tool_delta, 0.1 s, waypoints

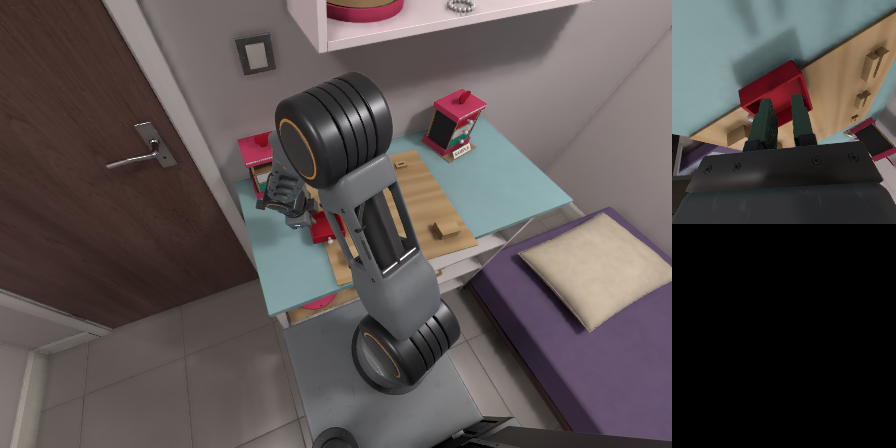R -79 649 455, 23 93 30, -7 -30 95, 20. Base. Camera 1536, 0 83 55, 100 0 0

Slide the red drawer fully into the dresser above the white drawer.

R484474504517500479500
